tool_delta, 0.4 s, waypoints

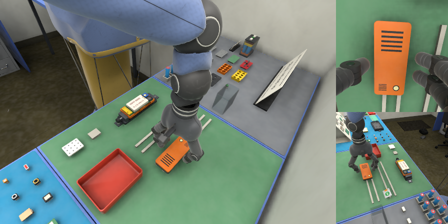R 60 480 281, -1 100 1, -76 -1 65, 66, tips 0 -45 177, 15 44 178, -15 44 178. Camera 1325, 6 75 66, 100 -8 0

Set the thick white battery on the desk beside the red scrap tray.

R500500485500500501499t500499500i500501499m500501499
